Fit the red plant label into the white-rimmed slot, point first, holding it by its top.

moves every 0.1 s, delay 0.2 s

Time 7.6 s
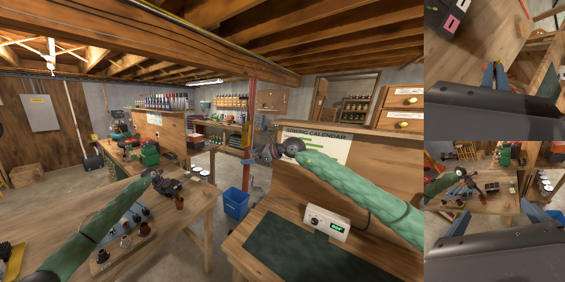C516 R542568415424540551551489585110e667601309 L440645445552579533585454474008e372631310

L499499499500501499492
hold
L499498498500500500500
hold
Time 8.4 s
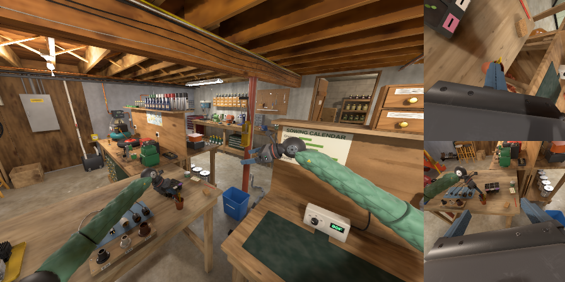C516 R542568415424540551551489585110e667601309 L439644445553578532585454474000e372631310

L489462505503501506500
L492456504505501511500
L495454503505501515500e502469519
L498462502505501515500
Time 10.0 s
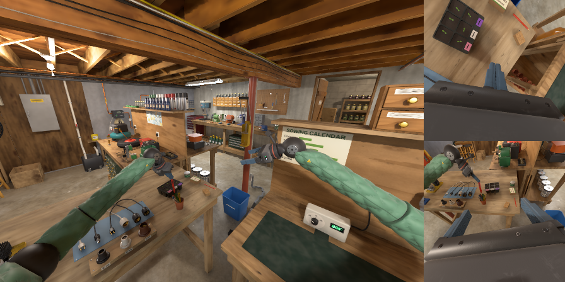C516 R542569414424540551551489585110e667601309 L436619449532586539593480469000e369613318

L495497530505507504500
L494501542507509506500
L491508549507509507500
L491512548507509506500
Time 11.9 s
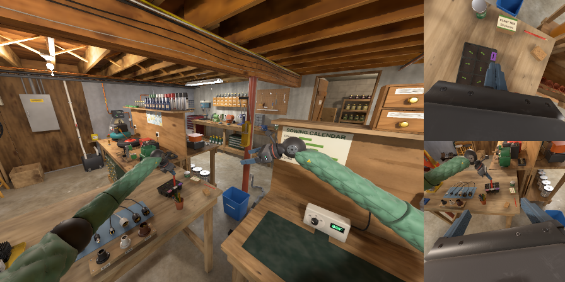C516 R542569414424540551551489585110e667601309 L431630480529584546585500447000e386603331

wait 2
L500499498
L500501498
L500502498
L499502498
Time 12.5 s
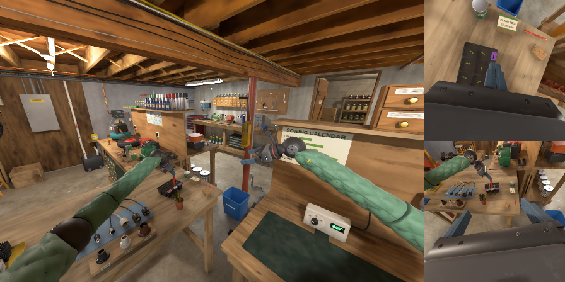C516 R542569414424540551551489585110e667601309 L431630479529584546585500447000e386603331

L499502499
L499504499
L500506498
L499508498
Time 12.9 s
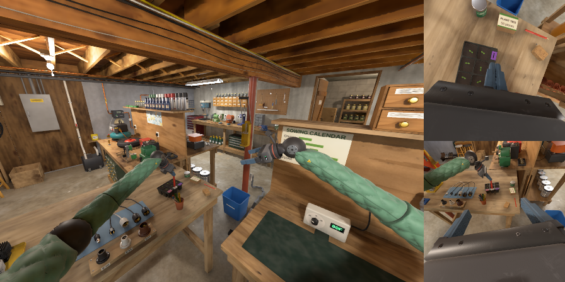C516 R542569414424540551551489585110e667601309 L431632480529584546585500447000e386604331

L499508498
L499507498e516504506
L499505498
L499504498
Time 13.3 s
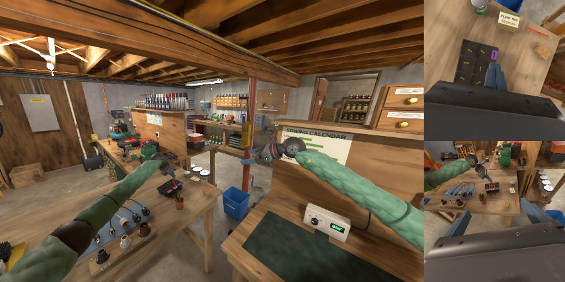C516 R542569414424540551551489585110e667601309 L431636479529584546585500447000e387606330

hold
hold
L499499499500500500516
hold
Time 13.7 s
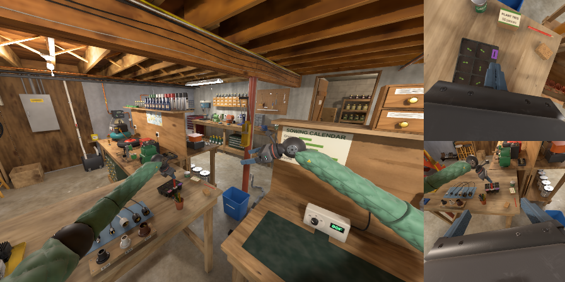C516 R542569414424540551551489585110e667601309 L431637480529584547585500447000e387607330

hold
hold
L499496497500500500518
L498491496
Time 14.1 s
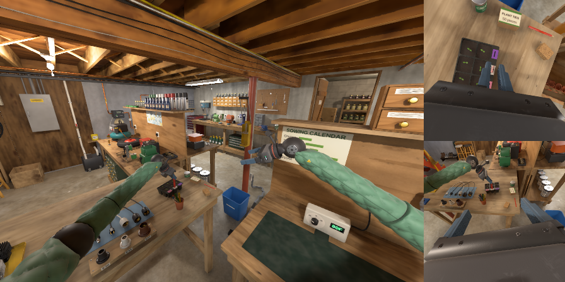C516 R542569414424540551551489585110e667601309 L431638480529584546585500447016e387607330

L497483494
L495468491
L493456488
L492455488
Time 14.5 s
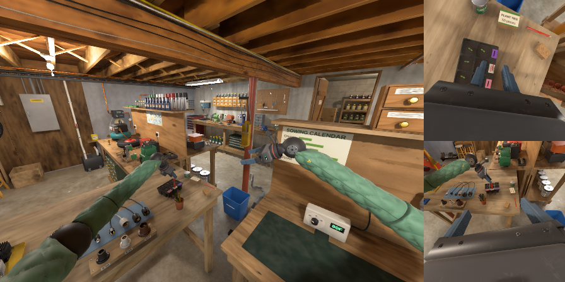C516 R542569414424540551551489585110e667601308 L430631478529584546585500447034e384605329

L493462489
L497477494
L499491497
hold
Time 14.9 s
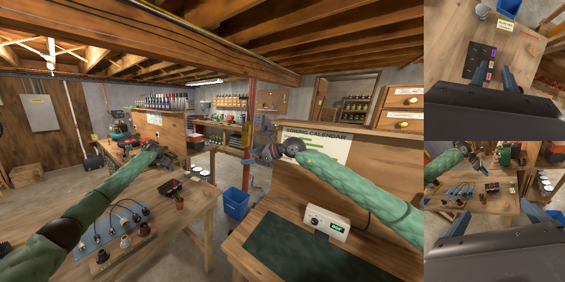C516 R542568414424540551551489585110e667601309 L427616474529584547585500447034e379600329

hold
hold
hold
hold
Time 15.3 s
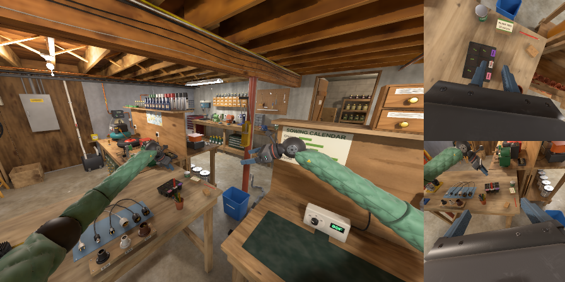C516 R542569414424540551551489585110e667601309 L427616474529584546585500447034e379600329

hold
hold
hold
hold
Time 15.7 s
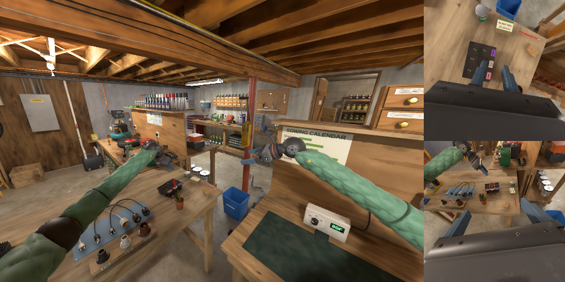C516 R542569414424540551551489585110e667601309 L427616474529584546585500447034e379600329

hold
hold
hold
hold
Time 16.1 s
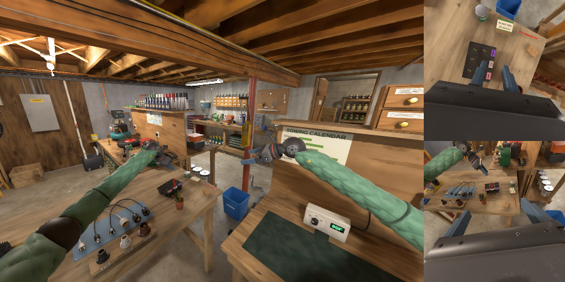C516 R542569414424540551551489585110e667601309 L427616474529584546585500447034e379600329

done
